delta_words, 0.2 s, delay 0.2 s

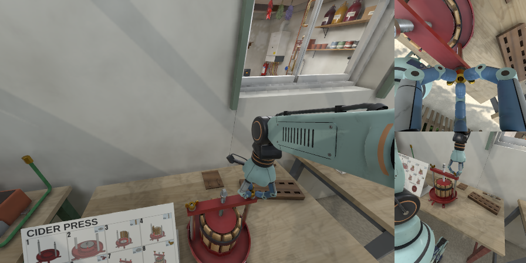R 188 422 303, 1 100 1, 88 -1 48, 16, tips 0 -15 132, 14 7 132, -14 8 132. Base. Camera 693, 0 50 86, 100 0 0

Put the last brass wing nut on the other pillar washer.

R right 1 down 1 cw 52 open 1t500499500i500500500m499500500 B500500500
